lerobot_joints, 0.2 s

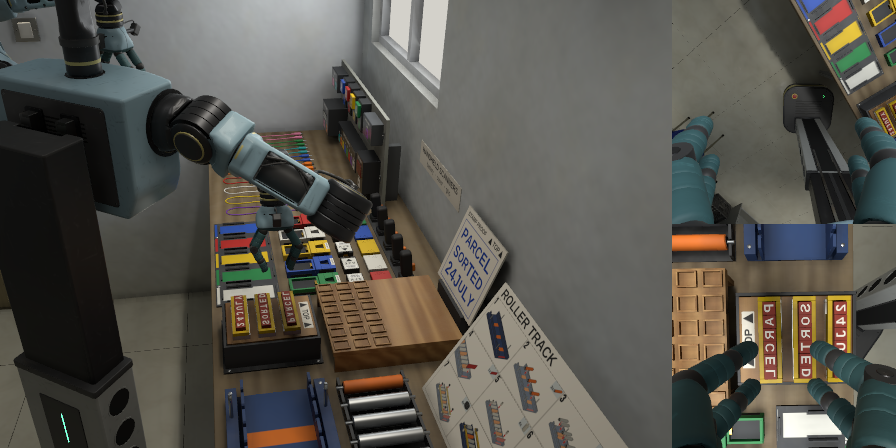R joints 16 64 -48 132 -121 104 114, 253 -266 145, -26 -18 -95, -57 82 0, 41, tips 19 -28 131, 19 29 131, -19 29 131, -19 -29 131. L joints 139 61 -110 123 -58 97 -29, 352 213 461, 0 0 -100, 0 -100 0, 112, tips 19 66 131, 19 -66 131, -19 -66 131, -19 66 131. Torso joints 888. Base. Camera -768 -871 911, 79 36 -49, 42 -91 2
{"right_j1.pos": 16.5, "right_j2.pos": 63.6, "right_j3.pos": -47.9, "right_j4.pos": 132.2, "right_j5.pos": -120.8, "right_j6.pos": 104.1, "right_j7.pos": 113.6, "right_grip.pos": 37, "right_thumb_x.pos": 18.9, "right_thumb_y.pos": -28.4, "right_thumb_z.pos": 130.7, "right_index_x.pos": 18.6, "right_index_y.pos": 28.9, "right_index_z.pos": 130.6, "right_middle_x.pos": -18.6, "right_middle_y.pos": 28.6, "right_middle_z.pos": 130.9, "right_ring_x.pos": -18.6, "right_ring_y.pos": -28.8, "right_ring_z.pos": 131.0, "left_j1.pos": 138.6, "left_j2.pos": 60.6, "left_j3.pos": -109.6, "left_j4.pos": 123.1, "left_j5.pos": -58.1, "left_j6.pos": 97.5, "left_j7.pos": -29.4, "left_grip.pos": 100, "left_thumb_x.pos": 18.6, "left_thumb_y.pos": 66.1, "left_thumb_z.pos": 131.0, "left_index_x.pos": 18.6, "left_index_y.pos": -66.1, "left_index_z.pos": 131.0, "left_middle_x.pos": -18.6, "left_middle_y.pos": -66.1, "left_middle_z.pos": 131.0, "left_ring_x.pos": -18.6, "left_ring_y.pos": 66.1, "left_ring_z.pos": 131.0, "t1.pos": 887.7, "forward.pos": 0.0, "left.pos": 0.0, "turn_left.pos": 0.0}

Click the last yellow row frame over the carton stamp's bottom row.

{"right_j1.pos": 20.8, "right_j2.pos": 60.1, "right_j3.pos": -49.6, "right_j4.pos": 131.0, "right_j5.pos": -118.4, "right_j6.pos": 109.8, "right_j7.pos": 114.9, "right_grip.pos": 37, "right_thumb_x.pos": 18.9, "right_thumb_y.pos": -28.6, "right_thumb_z.pos": 130.7, "right_index_x.pos": 18.6, "right_index_y.pos": 29.2, "right_index_z.pos": 130.6, "right_middle_x.pos": -18.6, "right_middle_y.pos": 28.9, "right_middle_z.pos": 131.0, "right_ring_x.pos": -18.6, "right_ring_y.pos": -28.9, "right_ring_z.pos": 131.0, "left_j1.pos": 138.7, "left_j2.pos": 60.6, "left_j3.pos": -109.5, "left_j4.pos": 123.2, "left_j5.pos": -58.0, "left_j6.pos": 97.5, "left_j7.pos": -29.4, "left_grip.pos": 100, "left_thumb_x.pos": 18.6, "left_thumb_y.pos": 66.1, "left_thumb_z.pos": 131.0, "left_index_x.pos": 18.6, "left_index_y.pos": -66.1, "left_index_z.pos": 131.0, "left_middle_x.pos": -18.6, "left_middle_y.pos": -66.1, "left_middle_z.pos": 131.0, "left_ring_x.pos": -18.6, "left_ring_y.pos": 66.1, "left_ring_z.pos": 131.0, "t1.pos": 887.8, "forward.pos": 0.0, "left.pos": 0.0, "turn_left.pos": 0.0}
